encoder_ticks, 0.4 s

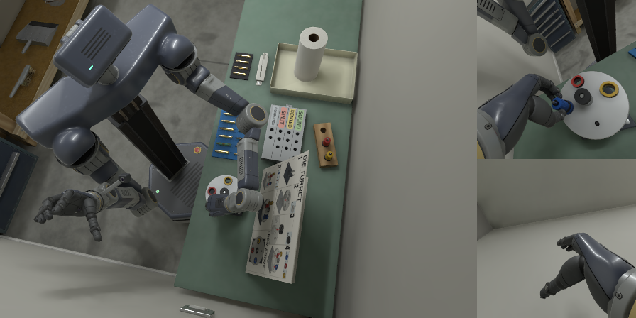R joints 8 29 12 141 1 -12 5, 350 -304 616, 82 -26 50, -52 -1 85, 96, tips 15 -12 123, 21 106 124, 4 106 125, -13 107 122, -28 104 102. L joints 4 69 -68 58 97 -99 -90, 445 -36 111, 0 1 -100, 80 60 1, 23, tips 16 -27 124, 24 -65 125, 6 -65 124, -10 -43 56, -22 -42 51. Torso joints 633. Base. Camera 700 -117 1271, -26 21 -94, 75 66 -6
2136,2379,2188,3649,2060,1909,2109,96,15,-12,123,21,106,124,4,106,125,-13,107,122,-28,104,102,2099,2836,1277,2710,3156,925,1019,23,16,-27,124,24,-65,125,6,-65,124,-10,-43,56,-22,-42,51,633,0,0,2048

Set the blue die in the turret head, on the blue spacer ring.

2137,2376,2188,3649,2061,1912,2110,96,15,-12,123,21,106,124,4,106,125,-13,107,122,-28,104,102,2287,2723,1253,3026,2947,1185,1610,27,16,-25,124,24,-67,125,6,-68,124,-11,-43,56,-21,-41,52,634,0,0,2048
